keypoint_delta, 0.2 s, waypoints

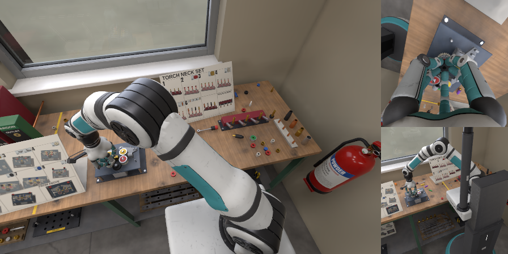R -372 733 371, 0 100 0, 23 0 97, 18, tips 0 -17 146, 16 -6 146, 11 13 146, -9 14 146, -17 -4 146. Base. Camera 1701, 0 80 61, 100 0 0

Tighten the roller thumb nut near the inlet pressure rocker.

R499499500498501515503501483t500520488i474509482m481480481r517476481l529503480 B500500500
